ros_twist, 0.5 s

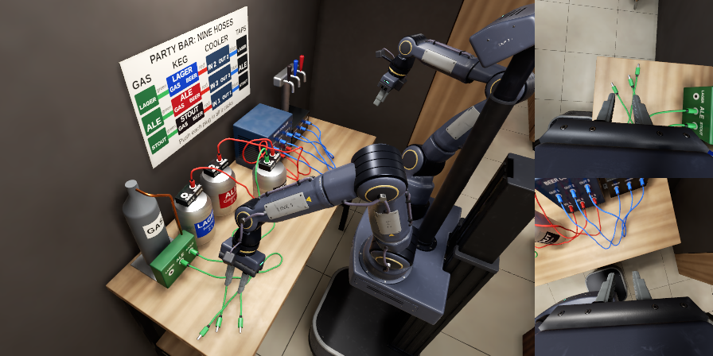R 276 -332 1163, 25 -5 -97, -21 -98 0, 31. L 393 484 965, 4 39 -92, 100 -2 3, 31. Base. Camera 106 814 1759, 36 -64 -68, -86 -50 1

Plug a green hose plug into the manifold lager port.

right_twist: {linear: {x: 0.000, y: 0.000, z: 0.000}, angular: {x: 0.00, y: 0.00, z: 0.00}}
right_gripper: {position: 0.031}
left_twist: {linear: {x: -0.025, y: 0.017, z: -0.112}, angular: {x: 0.04, y: 0.04, z: 0.73}}
left_gripper: {position: 0.031}
cmd_vel: {linear: {x: 0.000, y: 0.000}, angular: {z: 0.000}}
